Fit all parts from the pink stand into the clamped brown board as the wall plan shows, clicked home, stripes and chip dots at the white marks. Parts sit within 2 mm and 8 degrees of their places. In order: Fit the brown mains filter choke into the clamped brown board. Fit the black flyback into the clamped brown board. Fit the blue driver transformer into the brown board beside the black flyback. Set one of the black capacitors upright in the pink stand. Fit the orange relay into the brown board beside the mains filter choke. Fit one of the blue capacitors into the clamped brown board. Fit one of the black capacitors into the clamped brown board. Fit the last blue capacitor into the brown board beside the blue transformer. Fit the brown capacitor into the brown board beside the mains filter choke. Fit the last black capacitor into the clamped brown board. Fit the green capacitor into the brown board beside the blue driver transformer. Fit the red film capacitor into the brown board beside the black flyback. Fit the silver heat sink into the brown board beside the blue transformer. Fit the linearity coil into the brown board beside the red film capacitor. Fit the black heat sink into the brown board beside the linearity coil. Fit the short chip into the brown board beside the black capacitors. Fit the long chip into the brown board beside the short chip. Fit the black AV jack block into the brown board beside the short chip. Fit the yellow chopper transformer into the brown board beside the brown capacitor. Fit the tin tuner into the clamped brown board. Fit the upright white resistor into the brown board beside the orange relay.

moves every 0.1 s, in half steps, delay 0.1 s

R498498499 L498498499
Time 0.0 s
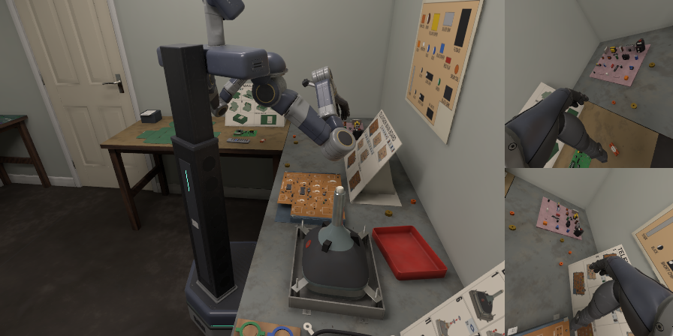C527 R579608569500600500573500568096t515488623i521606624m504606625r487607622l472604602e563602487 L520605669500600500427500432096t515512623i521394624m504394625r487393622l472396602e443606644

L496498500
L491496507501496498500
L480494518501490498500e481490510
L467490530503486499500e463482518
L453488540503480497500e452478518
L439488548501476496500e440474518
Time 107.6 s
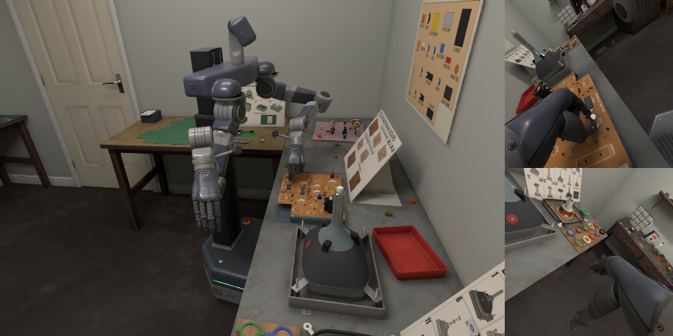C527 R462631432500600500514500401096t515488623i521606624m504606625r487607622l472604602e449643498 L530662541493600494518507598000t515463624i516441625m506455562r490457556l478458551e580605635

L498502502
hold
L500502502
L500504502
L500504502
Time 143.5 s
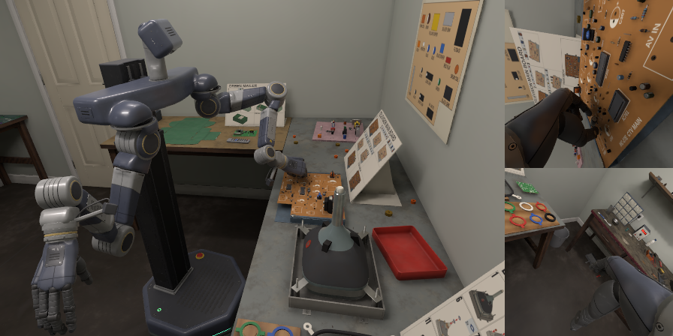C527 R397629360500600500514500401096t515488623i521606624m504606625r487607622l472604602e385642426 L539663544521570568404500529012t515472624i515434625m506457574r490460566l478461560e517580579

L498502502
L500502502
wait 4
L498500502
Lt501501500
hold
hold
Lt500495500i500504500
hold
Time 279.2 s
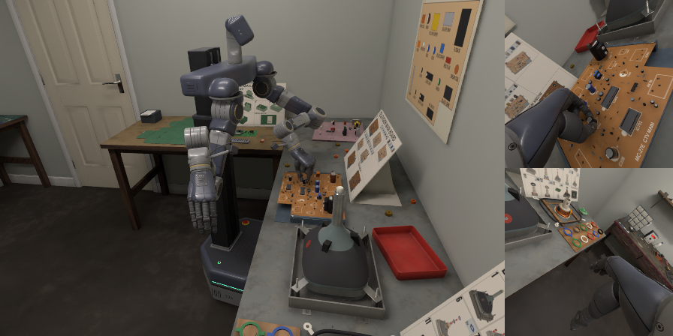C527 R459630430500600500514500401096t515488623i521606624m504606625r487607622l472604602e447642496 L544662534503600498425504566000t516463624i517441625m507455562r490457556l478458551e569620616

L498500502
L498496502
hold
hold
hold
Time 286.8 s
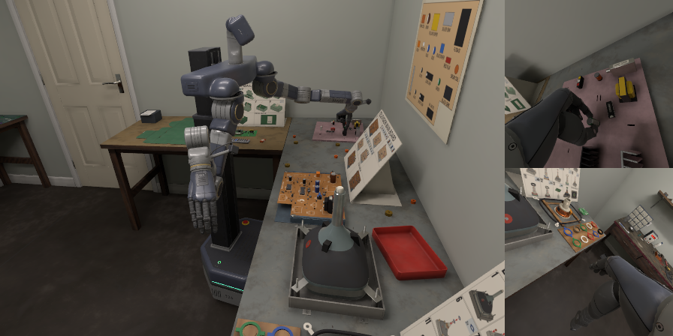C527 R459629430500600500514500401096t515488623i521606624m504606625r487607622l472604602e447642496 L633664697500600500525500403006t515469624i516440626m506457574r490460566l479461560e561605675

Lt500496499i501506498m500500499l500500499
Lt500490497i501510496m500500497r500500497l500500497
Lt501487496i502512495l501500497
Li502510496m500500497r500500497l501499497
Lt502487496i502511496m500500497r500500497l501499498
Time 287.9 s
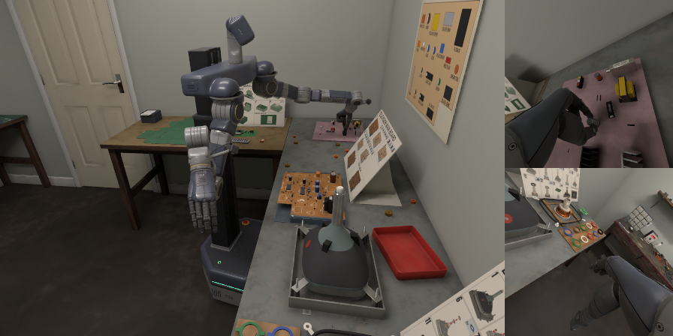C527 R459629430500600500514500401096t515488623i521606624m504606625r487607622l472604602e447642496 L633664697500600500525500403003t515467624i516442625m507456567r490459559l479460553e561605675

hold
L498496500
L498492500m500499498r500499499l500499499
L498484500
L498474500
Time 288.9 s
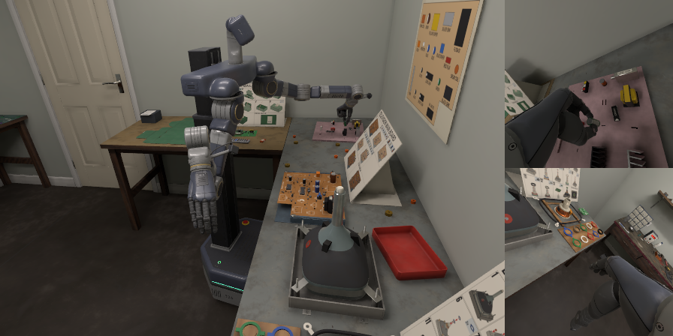C527 R459629430500600500514500401096t515488623i521606624m504606625r487607622l472604602e447642496 L633655697500600500525500403004t515467624i516442625m507455562r490458556l478458551e561602677

hold
hold
L492484486500510500500
L485472470500522500500e476496528
L471472447500536500500e461502537
L459476425500550500500e449514539
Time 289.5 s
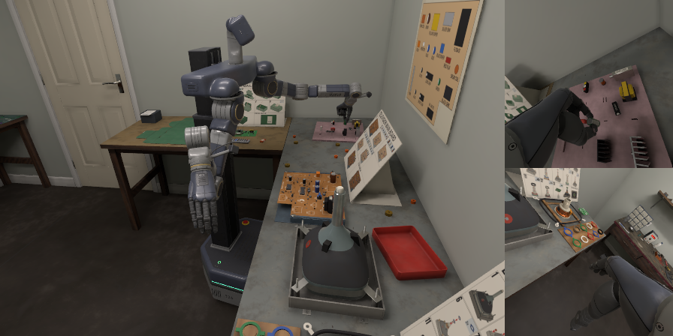C527 R460629430500600500514500401096t515488623i521606624m504606625r487607622l472604602e447642496 L631652692500600500513500401004t515467624i516442625m507455562r490458556l478458551e558602680

L454482411500558500500e447514537
L452486407500562500500e453508531
L452490407498562500500
L454490407498562502500
L456492407500564502500e472502516
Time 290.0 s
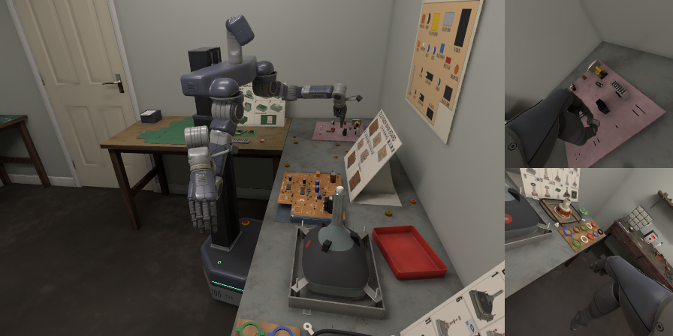C527 R459629430500600500514500401096t515488623i521606624m504606625r487607622l472604602e447642496 L618648668501600500458501409004t515467624i516442625m507455562r490458556l478458551e545605690

L454494409500564500500e474496516
L454494409498562500500e478498514
L454494407498562500500e486498508
L454494407498562500500e490496506
L454496409500562500500e496496504
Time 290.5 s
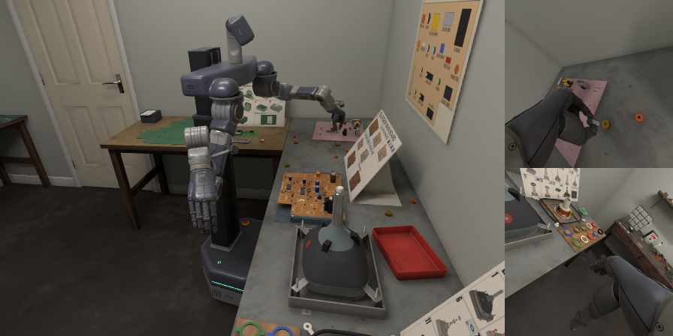C527 R459629430500600500514500401096t515488623i521606624m504606625r487607622l472604602e447642496 L606646642501600500414501449004t515467624i516442625m507455562r490458556l478458551e539605693

L454496409500562500500t503488497r499499500e502494502
L454496409498562500500e506494498
L454496409498562500500e512494494
L454498409500562500500e522492490
L454498409500564500500e528492487
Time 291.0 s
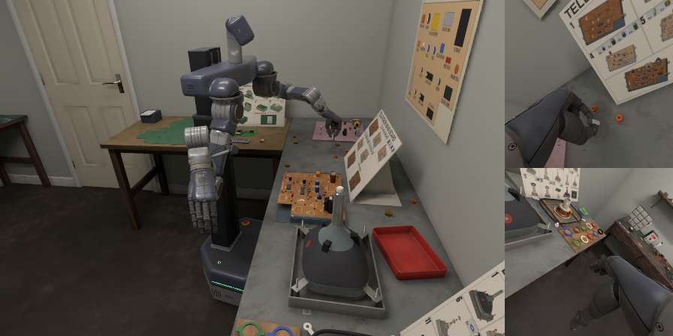C527 R459629430500600500514500401096t515488623i521606624m504606625r487607622l472604602e447642496 L593645616501600500400501507004t517467624i516442625m507455562r490457556l478458551e540603693

L452498407500564502500e536492485
L454500409500562500500e544490475
L454500409498562500500e547490469
L454500409498562500500e551490465
L454498409498562500500e557488453
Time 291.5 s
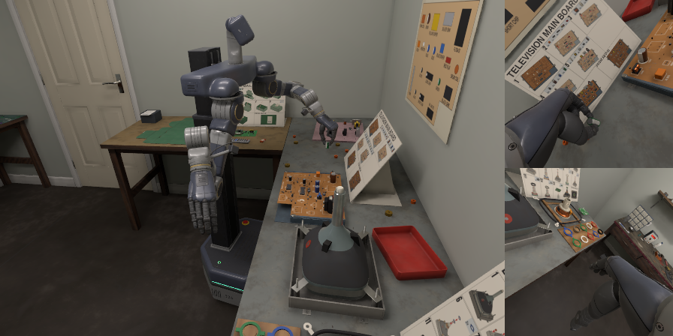C527 R459629430500600500514500401096t515488623i521606624m504606625r487607622l472604602e447642496 L580645590501600501422501563004t517467624i516442625m507455562r490457556l478458551e552600687

L454500409500562500500e561488445
L456500409500562500500e561488435
L456502409500560500500e559488427
L454502409500560500500e555490419
L454502409498562500500e550488413
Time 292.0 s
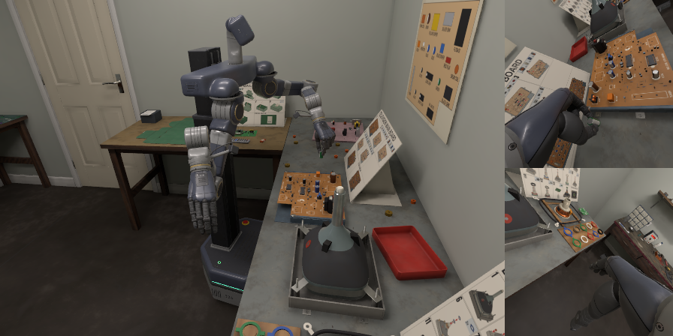C527 R459629430500600500514500401096t515488623i521606624m504606625r487607622l472604602e447642496 L568646565502600501471500596004t517467624i516442625m507455562r490457556l478458551e569596670

L456502409498562500500
L456502409500562500500
L454504409500562500500t500487496i501511497
L454504409500562500500
L456506411500562500500e506510382
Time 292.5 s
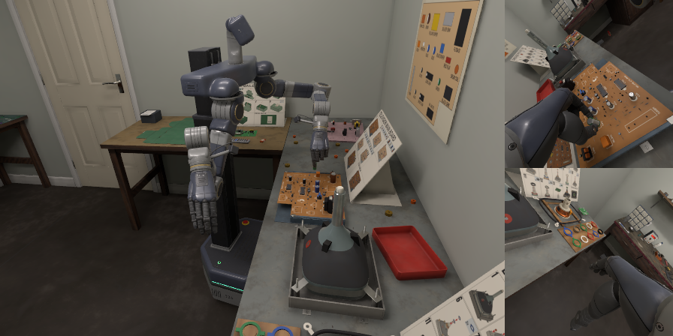C527 R459630430500600500514500401096t515488623i521606624m504606625r487607622l472604602e447642496 L555647539502600501530499595004t516467624i516441625m507455562r490457556l478458551e580595642

L456508411500562500500e494510376
L454508409498562500500e480514372
L454510411498562500500e466512369
L458512415500560500500e452506369
L463514429500550498500e448500385
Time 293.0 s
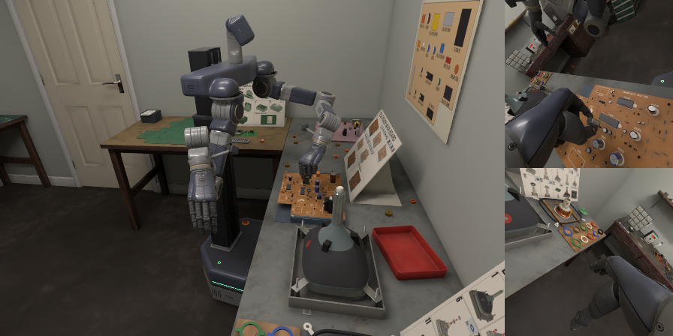C527 R459630430500600500514500401096t515488623i521606624m504606625r487607622l472604602e447642496 L543650513501600501579499562003t515467624i516441626m507455562r490457556l478458551e577598606

L469514443498540498500t502489496i502513495e448500407
L479514460498530500500e455496433
L484514474498520500500e465498451
L492516486498510498500
L496516496
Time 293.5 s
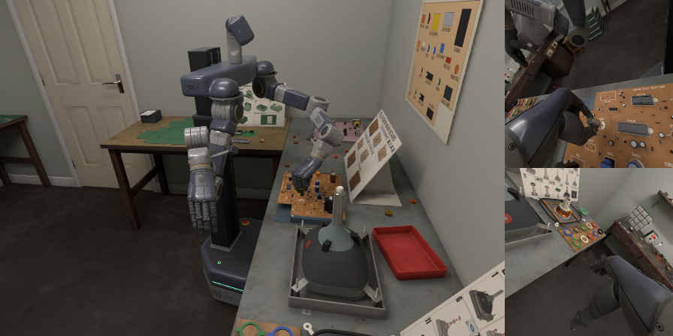C527 R459630430500600500514500401096t515488623i521606624m504606625r487607622l472604602e447642496 L536654500502600500594499535004t516467624i516442625m507455562r490457556l478458551e564598583

L500514502
L500510502500500500500
L500506502
hold
hold
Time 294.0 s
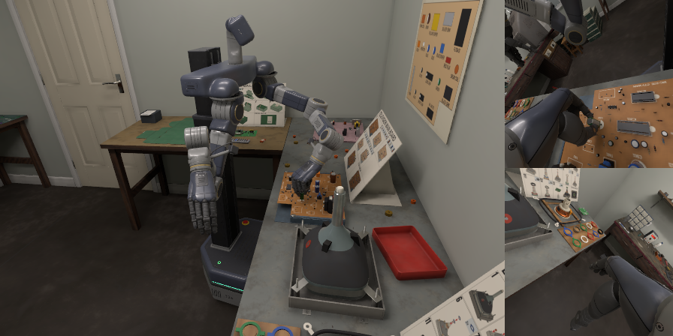C527 R459630430500600500514500401096t515488623i521606624m504606625r487607622l472604602e447642496 L536657500502600500594498534004t516467624i516442625m507455562r490457556l478458551e562599581

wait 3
L500498504
hold
hold
L498498504
hold
hold
L500500502500504500500
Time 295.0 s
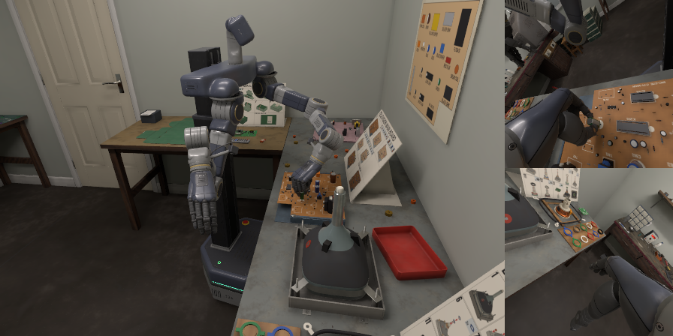C527 R459630430500600500514500401096t515488623i521606624m504606625r487607622l472604602e447642496 L536657500502600500594498534004t516467624i516442625m507455562r490457556l478458551e563599582

L500502502498508502500
L498502502t500488497
L498502504
L498502502
L500504502
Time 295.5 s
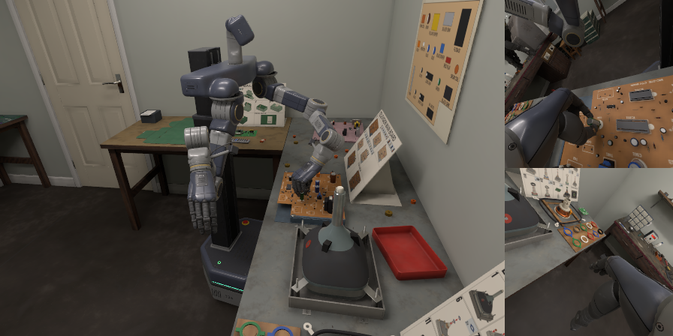C527 R459630430500600500514500401096t515488623i521606624m504606625r487607622l472604602e447642496 L536658500501600499595499531004t515467624i516442625m507455562r490457556l478458551e562600581

L500506502
hold
L498504502
hold
hold
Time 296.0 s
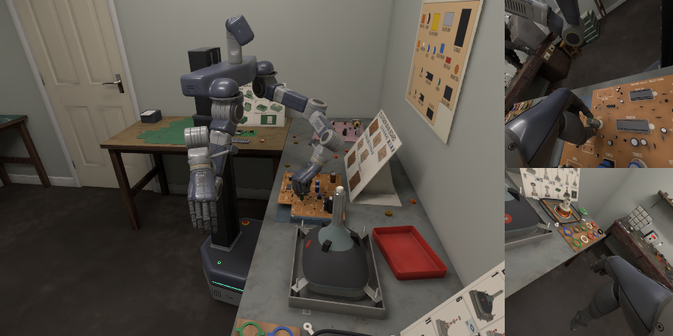C527 R459630430500600500514500401096t515488623i521606624m504606625r487607622l472604602e447642496 L536658500501600499595499531004t515467624i516442625m507455562r490457556l478458551e561600581

L500504504t501485495i502514495m500500501
L500506504t502478492i504521492
L500510504t502477491i504522491
L500512504i503523490
L500512504i500524489
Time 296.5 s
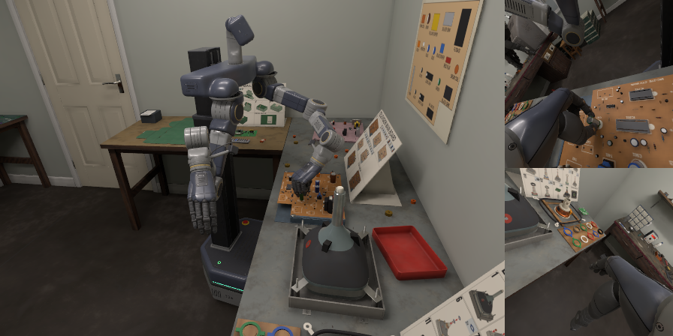C527 R459629430500600500514500401096t515488623i521606624m504606625r487607622l472604602e447642496 L536658500501600499595500531002t516465623i519441626m507455563r490457556l478458551e561600581

hold
hold
hold
L504508504
L506508506t504480492m500500499
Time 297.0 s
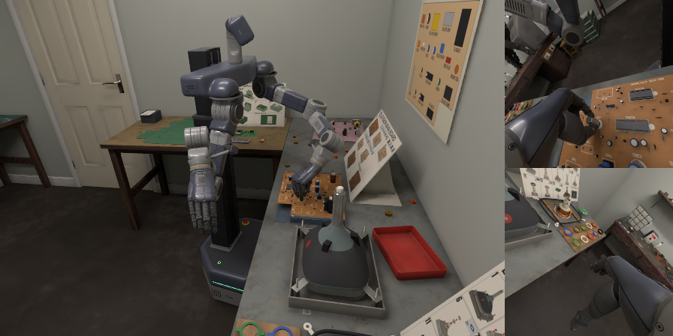C527 R459630430500600500514500401096t515488623i521606624m504606625r487607622l472604602e447642496 L536659500501600499595500531002t515465623i519441626m507455563r490457556l478458551e561601581

L504510506
hold
L504510504
hold
hold
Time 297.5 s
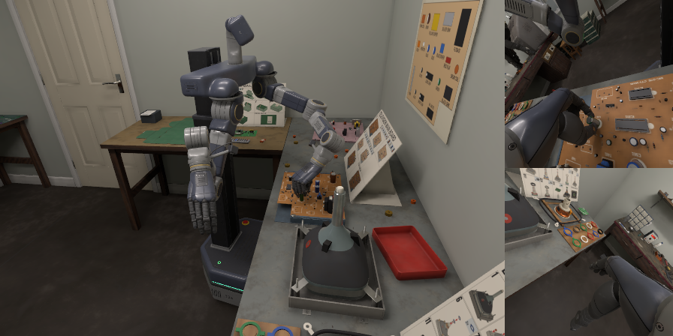C527 R459629430500600500514500401096t515488623i521606624m504606625r487607622l472604602e447642496 L536659500501600499595500531002t516465623i519441626m507455562r490457556l478458551e561601581

L504512504t504477491i502527487
L504514504t504475490i503528486
L504516504i503529486
L504516504t505474489i505528486
hold
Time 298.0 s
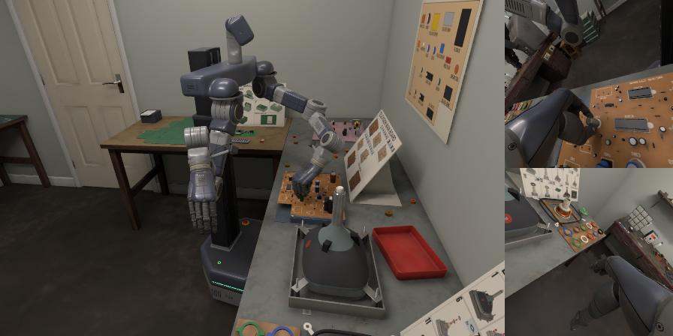C527 R459629430500600500514500401096t515488623i521606624m504606625r487607622l472604602e447642496 L536660500500600499595500531002t516466623i516442625m507455562r490457556l478458551e561601581

hold
L504514502
hold
L504508502
L504502502
L504498502
L504496502
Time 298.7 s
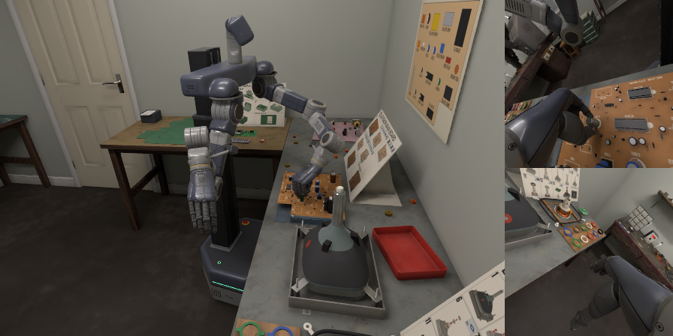C527 R459630430500600500514500401096t515488623i521606624m504606625r487607622l472604602e447642496 L536660500501600499595500531002t516466623i516442625m507455562r490457556l478458551e561601581

hold
L504496502
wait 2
Lt503486496i502515495
Lt501500500i500501500
Lt500501500i500499500
Lt500502500i500498500
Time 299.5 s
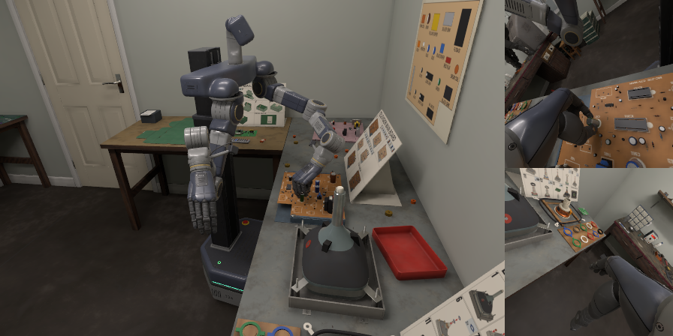C527 R459629430500600500514500401096t515488623i521606624m504606625r487607622l472604602e447642496 L536659500501600499595500531004t516467624i516441626m507455562r490457556l478458551e561601581

Lt500503499i500497499
Lt500505500i500496499m500500502r500501502l500501501
Lt500503500i500496499m500501507r500500504l501503503
Li499497500m500501505r500502506l500501504
Lm500502505r500501503l501501503
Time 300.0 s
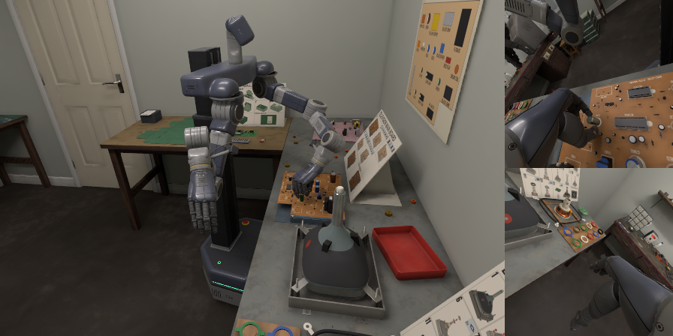C527 R459630430500600500514500401096t515488623i521606624m504606625r487607622l472604602e447642496 L537659500501600499595499531011t515472624i516435625m507456565r490458558l478460552e561601581

Lt500500501i500500501m499500505r500500502l500499504
L498488504i500501500r500500502l501501504
L500470504m500499504l501501504
L508458520500490500500r500500502e528482526
L517458550500472500500r500500502l500500501e557488571
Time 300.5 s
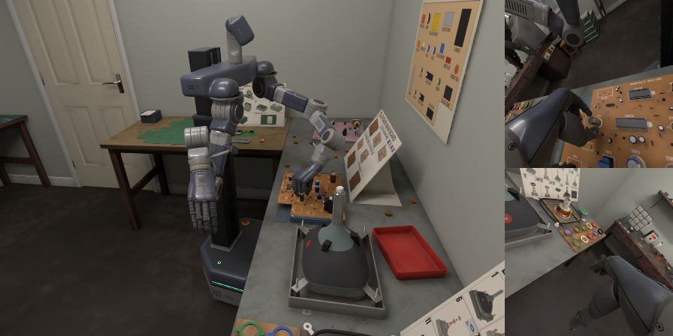C527 R459630430500600500514500401096t515488623i521606624m504606625r487607622l472604602e447642496 L537656500501600499595499531012t515472625i515434625m506457572r490459563l479461558e562600582

L529466579500456500500e570498609
L534476595500446500500r500501501e564504633
L536484603500442502500r500501501e550502641
L536490605500442502500e533496643
L536494603500440502500e518494640
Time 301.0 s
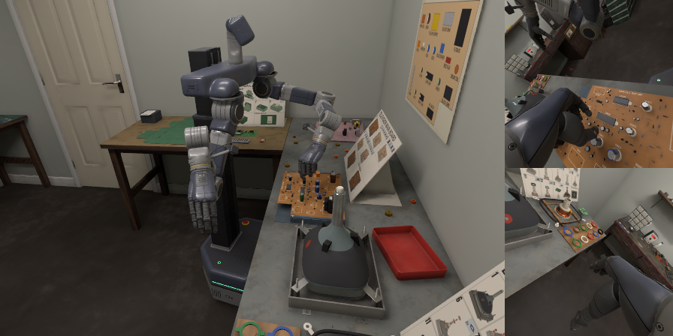C527 R460629430500600500514500401096t515488623i521606624m504606625r487607622l472604602e447642496 L545648521502600499574499567012t515472625i515434625m507457574r490459566l478461559e578598612

L536494603500440502500e502494636
L536496605500440502500e490486636
L536498605500440500500
L536500603500442500500
L538500603500442502500
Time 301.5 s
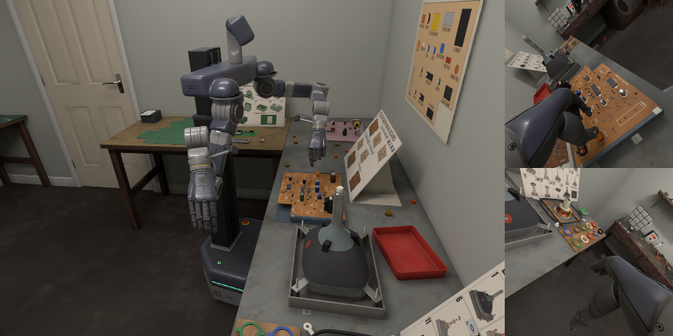C527 R459630430500600500514500401096t515488623i521606624m504606625r487607622l472604602e447642496 L556647549501600499525501597012t515472625i515434625m507457574r490460566l478461559e578596651

L538502605502440502500
L538504603502440500500e430500601
L538504603502440500500e420502593
L540506603502440502500e412506584
L540506603500440502500e405510572
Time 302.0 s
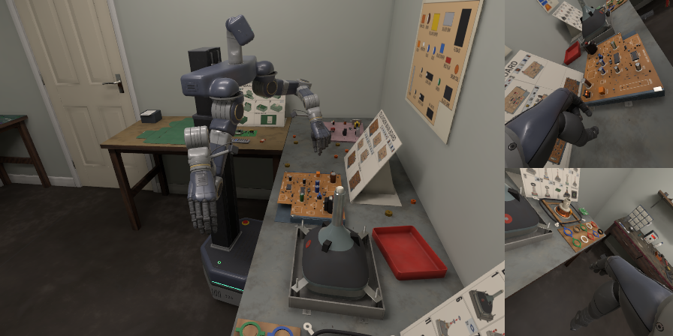C527 R459629430500600500514500401096t515488623i521606624m504606625r487607622l472604602e447642496 L567648577501600499469501595012t515472625i515434625m507457574r490460566l478461559e559597681

L538506603500440500500e401512562
L538506603502440500500e405510550
L540506603502440500500e411510536
L538508603502440500500e418510527
L538508603502440500500
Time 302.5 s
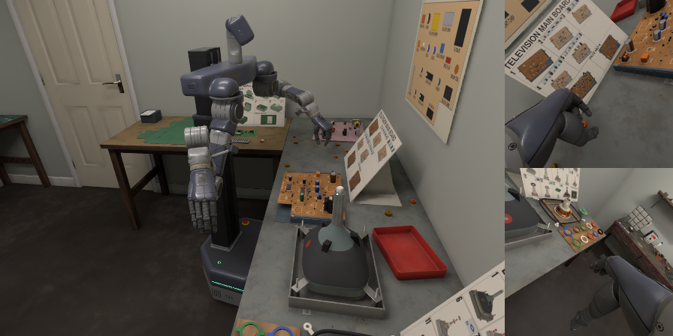C527 R459629430500600500514500401096t515488623i521606624m504606625r487607622l472604602e447642496 L578650606501600499422501562012t515472625i515434625m507457574r490460566l478461559e532600698

L538508603502442500500
L538508603500442500500
L538508603500440500500e460514499
L538510603502440500500e476514498
L540510601502440500500e486518496
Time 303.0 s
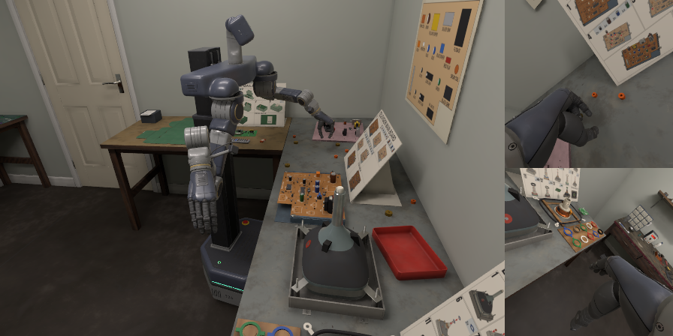C527 R459629430500600500514500401096t515488623i521606624m504606625r487607622l472604602e447642496 L589652634500600499400500509012t515472625i515434625m507457574r490460566l478461559e514604700

L540510601500440500500e494518494
L538512601502442500500e504516494
L538512601502442500500e514516492
L538510601502440500500e522514492
L538512601500440500500e530510493
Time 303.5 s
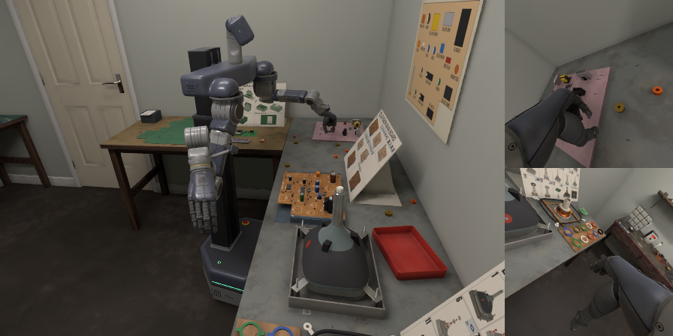C527 R459629430500600500514500401096t515488623i521606624m504606625r487607622l472604602e447642496 L600655662500600500411500454012t515472625i515434625m507457574r490460566l478461559e513609699

L538514601500442500500e536508491
L538516601502442500500e544506489
L536516593502444500500e548504489
L531516583502450500500e546502489
L525514568502460500500e540500489
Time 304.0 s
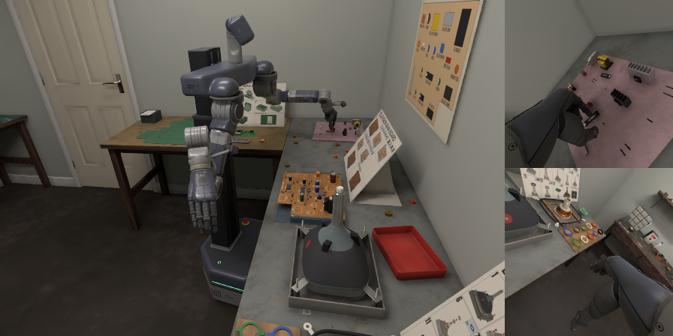C527 R459629430500600500514500401096t515488623i521606624m504606625r487607622l472604602e447642496 L610660690500600499450499413012t515472625i515434625m507457574r490460566l478461559e523611696

L519514550502470498500e532500491
L511516530502482498500
L504518514502492500500
L502518504500498500500
L500516502
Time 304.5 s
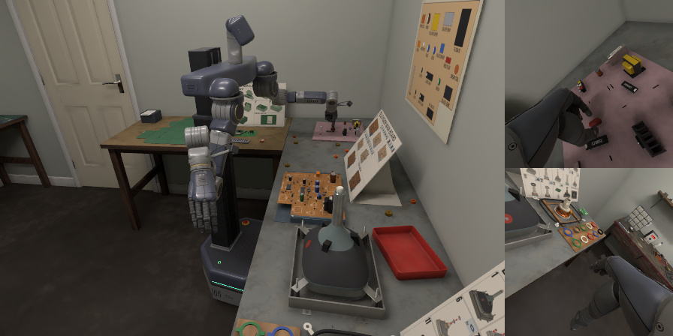C527 R460629430500600500514500401096t515488623i521606624m504606625r487607622l472604602e447642496 L615665702500600500473500404012t515472625i515434625m507457574r490460566l478461559e531612693

L498510500
hold
hold
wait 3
L498498498
hold
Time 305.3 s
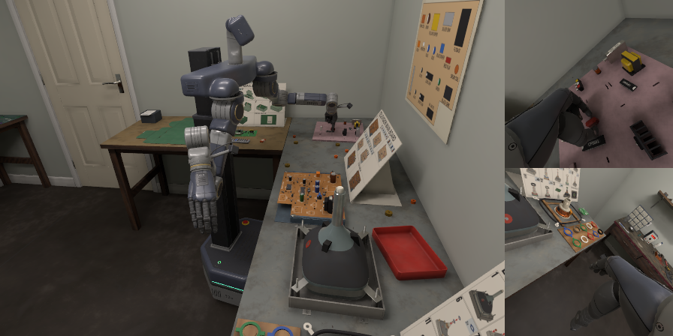C527 R460629430500600500514500401096t515488623i521606624m504606625r487607622l472604602e447642496 L615667702500600500473500404012t515472625i515434625m507457574r490460566l478461559e531613693

hold
hold
Lt499494500i500505500
L496500500
Lt500494500i501505500
Lt500495500i500505500
